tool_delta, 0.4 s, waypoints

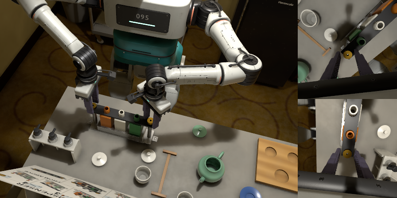R -165 979 676, 0 100 0, -29 0 -96, 42. L 58 977 614, 0 100 0, -62 0 79, 42. Base. Camera 1110, 4 81 59, 100 -5 0

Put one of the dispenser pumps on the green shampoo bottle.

R495526474500500460500 L474469470500501489500
